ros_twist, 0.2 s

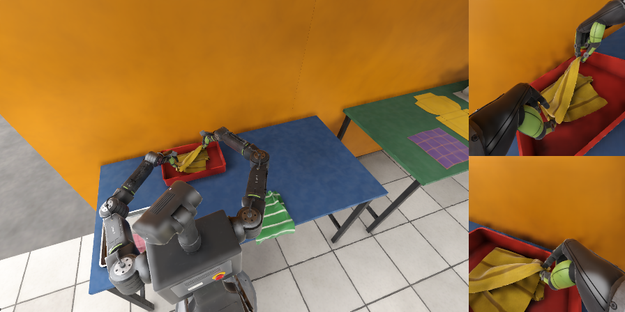R 704 -236 910, 8 42 -90, 99 -11 3, 0, tips 15 38 124, 17 53 124, 7 45 62, -10 43 56, -22 41 51. L 641 -44 898, -5 -29 -96, -95 30 -5, 14, tips 15 -27 124, 15 -68 125, 7 -44 74, -10 -40 66, -21 -39 59. Base. Camera -284 -29 1909, 62 -26 -74, -40 -92 -2

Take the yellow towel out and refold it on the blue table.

right_twist: {linear: {x: 0.003, y: 0.005, z: 0.002}, angular: {x: 0.00, y: 0.00, z: 0.00}}
right_gripper: {position: 0.000}
right_thumb: {thumb_x: 0.000, thumb_y: 0.000, thumb_z: 0.000}
right_index: {index_x: 0.000, index_y: 0.000, index_z: 0.000}
right_middle: {middle_x: 0.000, middle_y: 0.000, middle_z: 0.000}
right_ring: {ring_x: 0.000, ring_y: 0.000, ring_z: 0.000}
right_little: {little_x: 0.000, little_y: 0.000, little_z: 0.000}
left_twist: {linear: {x: 0.000, y: 0.000, z: 0.000}, angular: {x: 0.00, y: 0.00, z: 0.00}}
left_gripper: {position: 0.014}
left_thumb: {thumb_x: 0.000, thumb_y: 0.000, thumb_z: 0.000}
left_index: {index_x: 0.000, index_y: 0.000, index_z: 0.000}
left_middle: {middle_x: 0.000, middle_y: 0.000, middle_z: 0.000}
left_ring: {ring_x: 0.000, ring_y: 0.000, ring_z: 0.000}
left_little: {little_x: 0.000, little_y: 0.000, little_z: 0.000}
cmd_vel: {linear: {x: 0.000, y: 0.000}, angular: {z: 0.00}}
